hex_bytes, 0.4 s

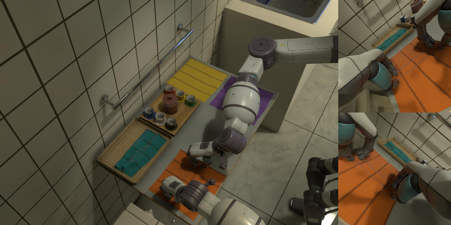R 101 1258 717, 0 100 0, -92 0 40, 12, tips 21 43 152, 30 74 154, 6 76 154. L -7 1258 567, 0 100 0, 70 0 -71, 12, tips 22 -42 152, 30 -73 153, 6 -76 154. Base. Camera 1278, -2 78 63, 100 2 0

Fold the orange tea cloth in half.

80481A809800800800FF48088367EE8037DE7EF8017F27F87FE7E680E800800800FFF8067DC7F88008177FA7FF80E7F9800800800
